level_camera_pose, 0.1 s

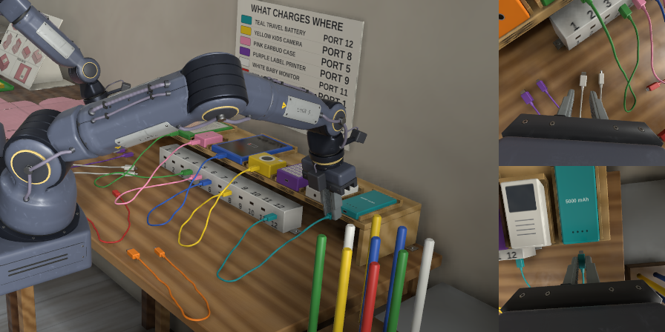R 206 578 1283, 20 97 16, 64 0 -77, 13. L -334 628 1765, 38 93 -1, -2 0 -100, 29. Base. Camera 696, 2 35 94, 100 -5 0
R551644571520597516564500423013 L416657691538593499498500400029 B500500500

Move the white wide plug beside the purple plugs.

R554644572519597516564500423000 L416657691538593500498500400029
